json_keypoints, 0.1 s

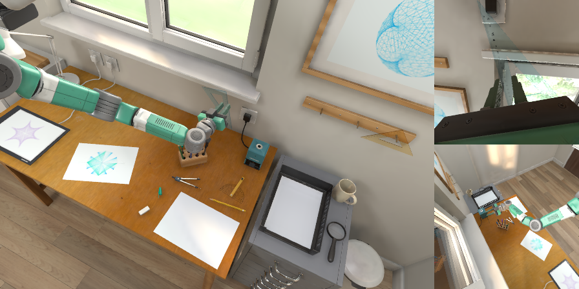R 454 491 1069, 16 99 0, -95 15 -27, 22. Base. Camera 656 -278 1826, -16 59 -79, 93 37 8
{"arm": {"points": [434.7, 372.2, 1069.2, 473.9, 487.4, 1075.2, 433.8, 493.9, 1063.6]}, "base": [0.0, 0.0, 0.000]}

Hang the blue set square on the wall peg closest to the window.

{"arm": {"points": [435.5, 372.7, 1069.8, 473.0, 488.2, 1075.4, 436.1, 494.2, 1064.7]}, "base": [59.9, -2.7, 0.015]}
